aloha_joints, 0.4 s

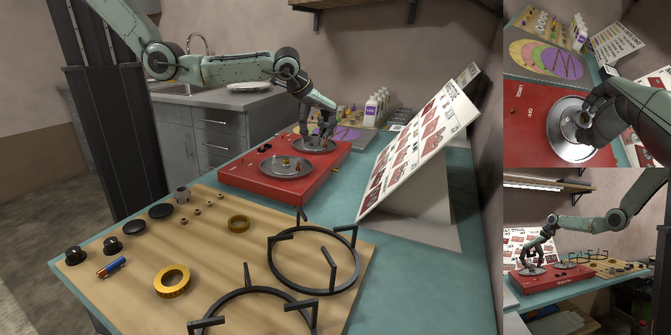R joints -68 31 62 21 -62 -34, 261 661 94, -2 0 -100, -13 99 0, 45, tips 20 24 148, 31 88 150, 8 89 150, -13 49 77. Torso joints 755. Base. Camera 1005 258 373, -88 21 -43, 26 97 -4
[-1.182, 0.541, 1.088, 0.365, -1.082, -0.593, 0.39, 0.020, 0.024, 0.148, 0.031, 0.088, 0.150, 0.008, 0.089, 0.150, -0.013, 0.049, 0.077, 0.755, 0.000, 0.000, 0.000]

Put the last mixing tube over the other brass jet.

[-1.182, 0.540, 1.107, 0.362, -1.099, -0.586, 0.39, 0.020, 0.024, 0.148, 0.031, 0.088, 0.149, 0.008, 0.088, 0.150, -0.013, 0.048, 0.080, 0.755, 0.000, 0.000, 0.000]
